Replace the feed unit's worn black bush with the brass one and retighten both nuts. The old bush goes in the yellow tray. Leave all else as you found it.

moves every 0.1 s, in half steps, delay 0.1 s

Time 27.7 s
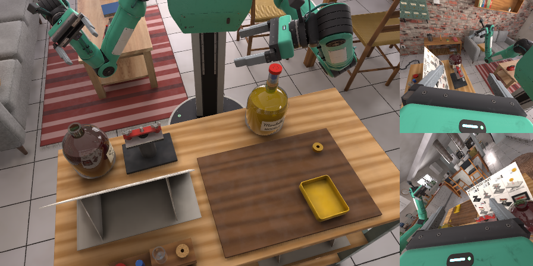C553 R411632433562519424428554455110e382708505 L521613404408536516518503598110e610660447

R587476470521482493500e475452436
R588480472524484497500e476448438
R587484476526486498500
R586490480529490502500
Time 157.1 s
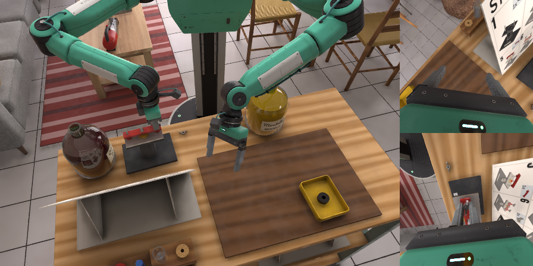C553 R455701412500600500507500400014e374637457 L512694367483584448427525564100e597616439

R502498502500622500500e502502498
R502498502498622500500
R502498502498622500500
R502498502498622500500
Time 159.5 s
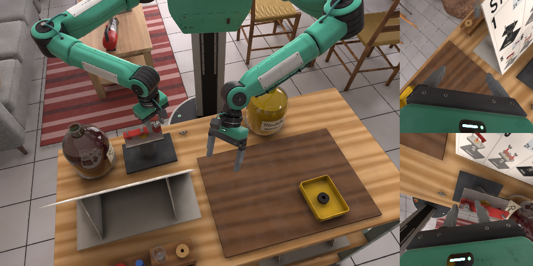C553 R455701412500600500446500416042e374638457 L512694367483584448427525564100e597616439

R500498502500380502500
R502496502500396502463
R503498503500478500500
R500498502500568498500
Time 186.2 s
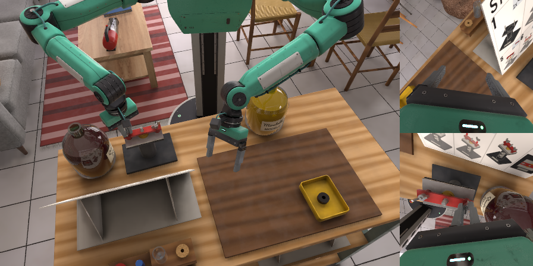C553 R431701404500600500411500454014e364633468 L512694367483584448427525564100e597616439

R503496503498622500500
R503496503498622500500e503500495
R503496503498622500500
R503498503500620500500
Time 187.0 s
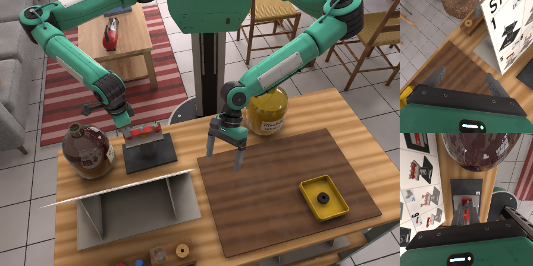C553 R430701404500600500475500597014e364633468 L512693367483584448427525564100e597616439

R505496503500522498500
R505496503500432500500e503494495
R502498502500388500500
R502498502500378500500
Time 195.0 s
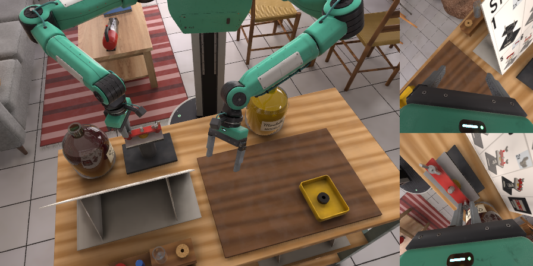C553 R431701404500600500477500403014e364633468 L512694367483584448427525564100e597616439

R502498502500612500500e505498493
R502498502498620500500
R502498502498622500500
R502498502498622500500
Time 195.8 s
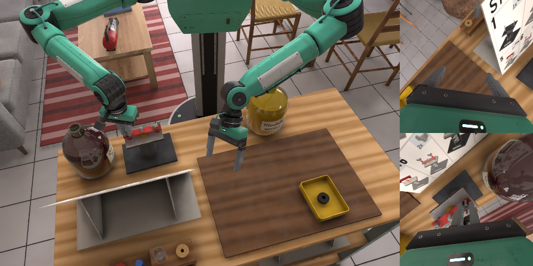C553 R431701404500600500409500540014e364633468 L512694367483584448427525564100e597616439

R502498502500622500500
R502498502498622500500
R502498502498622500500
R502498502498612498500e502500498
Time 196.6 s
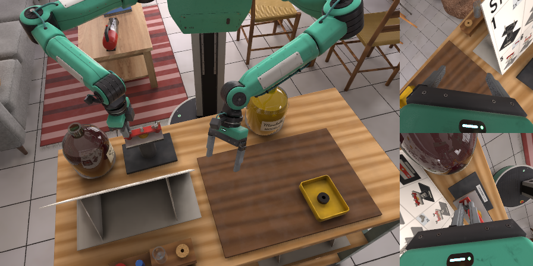C553 R431701404500600500506500600014e364633468 L512694367483584448427525564100e597616439

R502498502500492500528
R502498502500450500500
R502498502500406500500
R502498502500384502500
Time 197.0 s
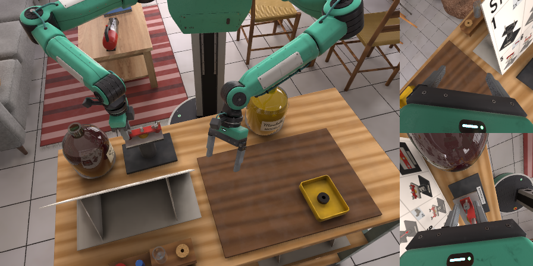C553 R431701404500600500471500596042e364634468 L512694367483584448427525564100e597616439

R503498503500378502500e503494495
R503498503500378500500
R500496502500380500500
R500498502500378500500
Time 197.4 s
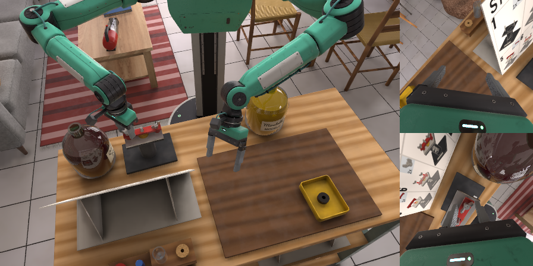C553 R431701404500600500407500537042e364633468 L512694367483584448427525564100e597616439

R502498502500378502500e505494493
R502498502500378502500
R502496502500378500500
R501498504502380500500
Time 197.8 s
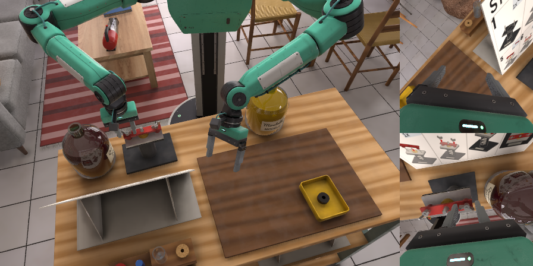C553 R431701404500600500413500450042e364632468 L512694367483584448427525564100e597616439

R501498504500380500500
R502498502500378500500e505496493
R502498502500378502496
R502496502500380502500
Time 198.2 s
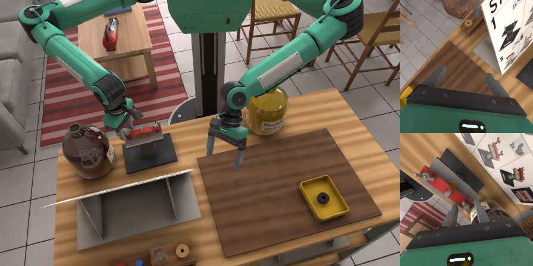C553 R431701404500600500484500401038e364632468 L512694367483584448427525564100e597616439

R503498503500396500462
R502498502500478500500
R502498502500568500500e505498493
R502498502500612500500
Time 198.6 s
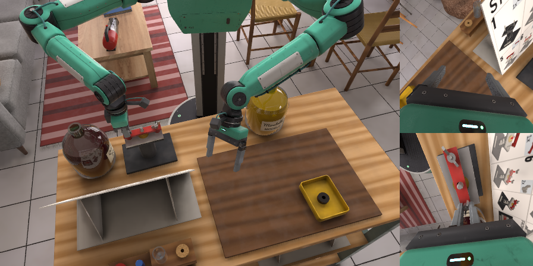C553 R431701404500600500503500400014e364632468 L512693367483584448427525564100e597616439

R502498502498622500500
R502498502498622500500
R502498502498622498500e502502498
R502498502498622498500
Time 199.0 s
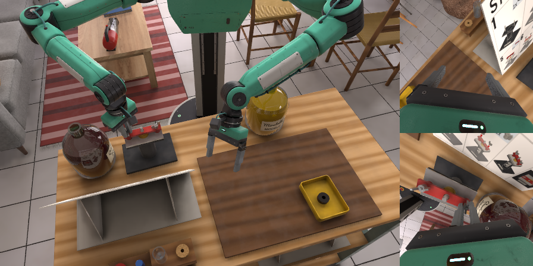C553 R431701404500600500424500435014e364633468 L512694367483584448427525564100e597616439

R502498502498622500500
R503498503500622500500e503498495
R503498503500620500500
R503498503498620500500
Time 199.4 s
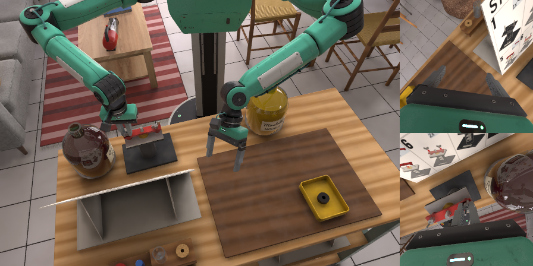C553 R431702404500600500402500519014e364633468 L512694367483584448427525564100e597616439

R503498503498622500500
R503498503500622498500e503498495
R503498503500622498500
R502498502500622500500
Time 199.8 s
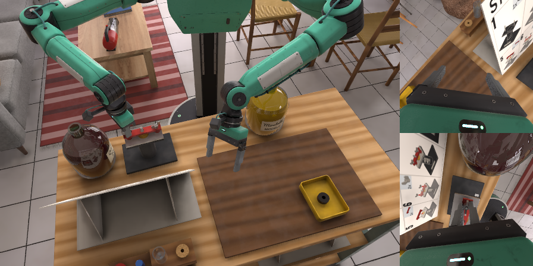C553 R431702404500600500453500588014e364633468 L512694367483584448427525564100e597616439

R502498502500606500528
R504498501500522500500
R502498502500432500500
R502496502500388500500e502498498
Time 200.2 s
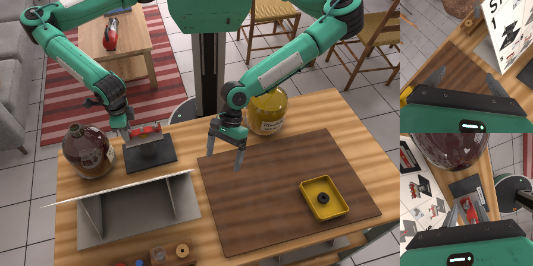C553 R431702404500600500472500596042e364634468 L512694367483584448427525564100e597616439

R501496504500378500500
R501498504500378502500
R500498502500378502500e503496495
R502498502500378500500
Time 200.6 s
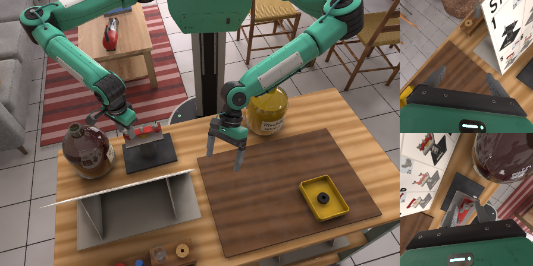C553 R431702404500600500407500537042e364633468 L512694367483584448427525564100e597616439

R502496502500380500500
R503498503500380500500
R502498502500378500500e503496495
R500498502500378502500
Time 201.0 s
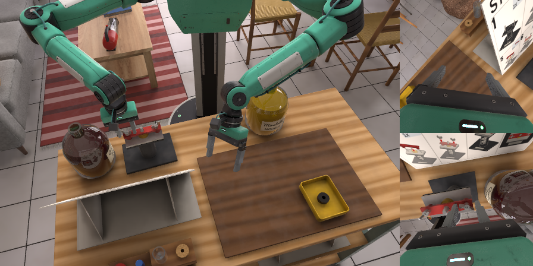C553 R431702404500600500413500451042e364633468 L512694367483584448427525564100e597616439

R502496502500378502496
R503498503500378500500
R502498502500394500462e503498495
R500498502500478500500
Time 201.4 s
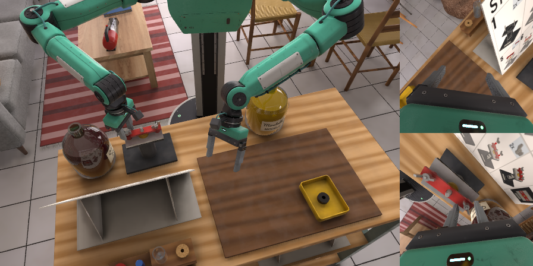C553 R431702404500600500480500402017e364632468 L512694367483584448427525564100e597616439

R502498502500568500500
R502498502500614500500
R502498502500622500500e503500495
R502498502498622500500
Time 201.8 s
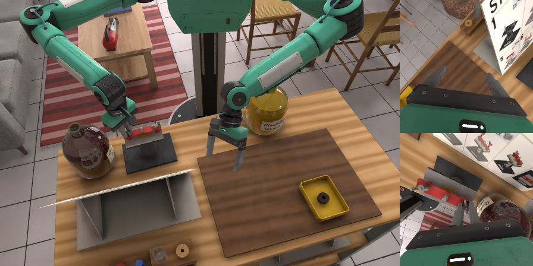C553 R431702404500600500424500435014e364633468 L512693367483584448427525564100e597616439

R502498502498622500500
R502498502498622498500e502502498
R502498502498620498500
R503498503500622500500
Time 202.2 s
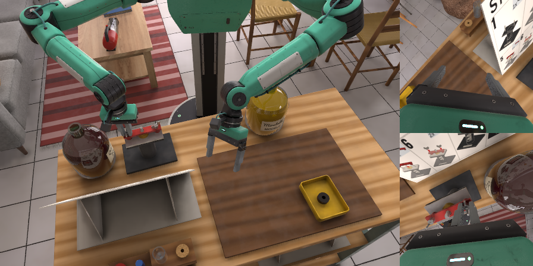C553 R431702404500600500402500519014e364633468 L512694367483584448427525564100e597616439

R503498503500622500500e503498495
R502498502500622500500
R502498502500624500500
R502498502498624500500
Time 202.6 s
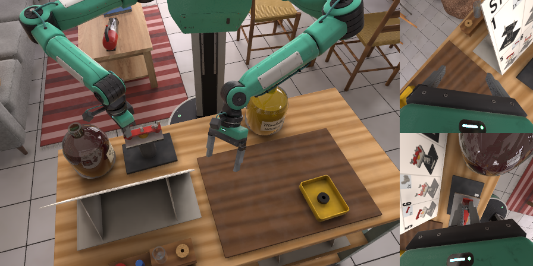C553 R431702404500600500453500588014e364633468 L512693367483584448427525564100e597616439

R502498502498616500500
R502498502498576500500e503498495
hold
R502498502500510500500
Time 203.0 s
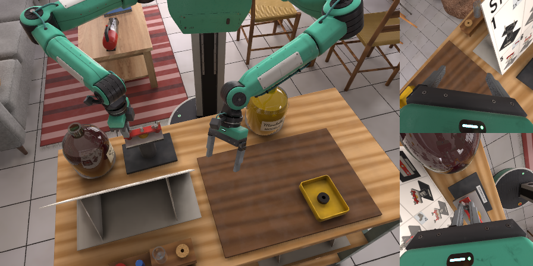C553 R431702404500600500503500600014e364633468 L512694367483584448427525564100e597616439

hold
hold
R502498502500506500528
hold
hold
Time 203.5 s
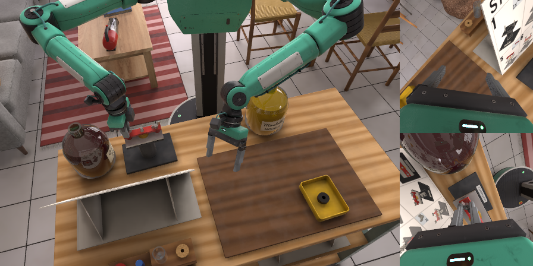C553 R431702404500600500505500600038e364633468 L512694367483584448427525564100e597616439

hold
R503494503
R503476503
R498456502498498500505
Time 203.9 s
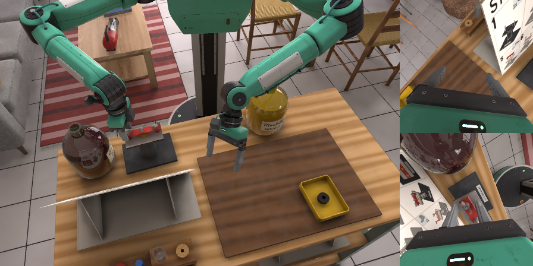C553 R431701404500600500506500600042e364633468 L512694367483584448427525564100e597616439

R486444503495488503500
R471442507491474506512
R449444512486456509500
R431444512481442515512
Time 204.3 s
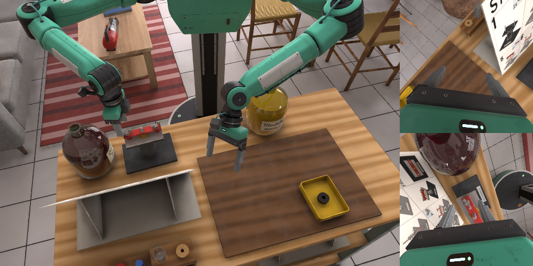C553 R426690405497600495493505600060e359629475 L512694367483584448427525564100e597616439

R421446514480436521500
R421446514481434525511e464486568
R423446514482434527500
R423446514482436529511
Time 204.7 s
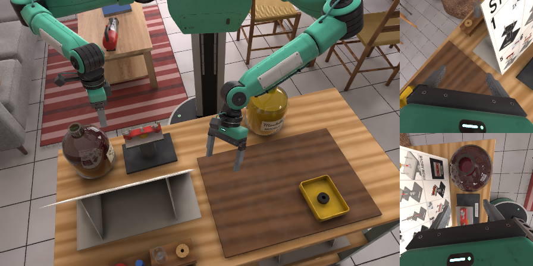C553 R409679407489597477446514583083e351626491 L512693367483584448427525564100e597616439

R425448513485440532500
R429450512487444534507
R441456511490454529500
R457468510493466522500
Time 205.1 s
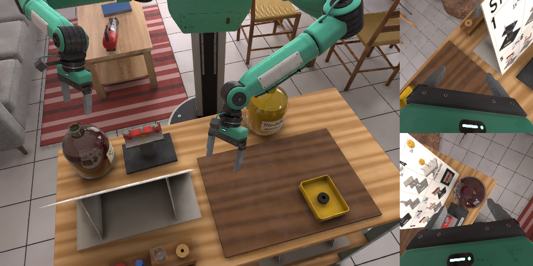C553 R393668409482590460414506551101e345628506 L512694367483584448427525564100e597616439

R479482505497482513500
R494492501
hold
hold
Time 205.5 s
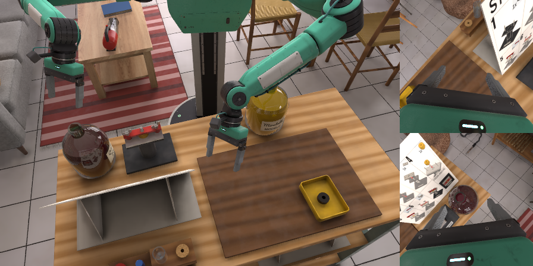C553 R389665409480587456409500540101e345628509 L512694367483584448427525564100e597616439

hold
hold
hold
hold
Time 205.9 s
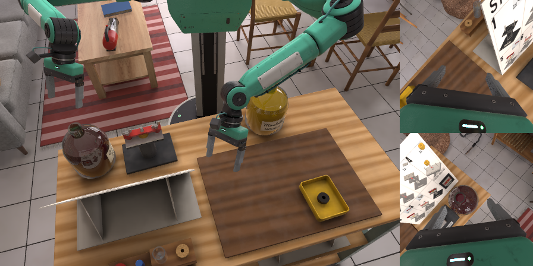C553 R389665409480587456409500541101e345628509 L512694367483584448427525564100e597616439

hold
hold
hold
hold
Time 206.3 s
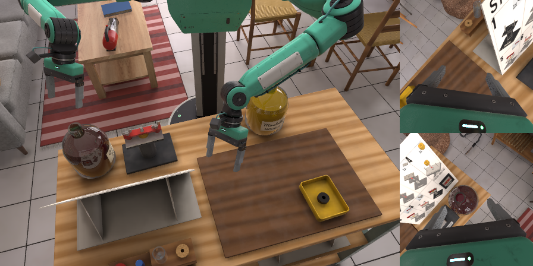C553 R389665409480587456409500541101e345628509 L512694367483584448427525564100e597616439

hold
hold
hold
hold
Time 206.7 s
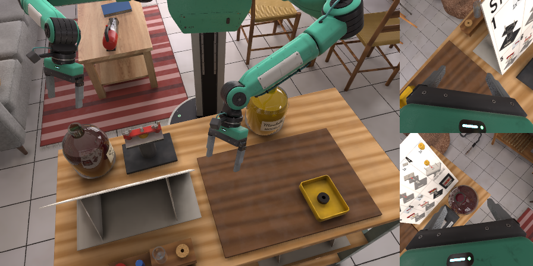C553 R389665409480587456409500541101e345628509 L512694367483584448427525564100e597616439

done
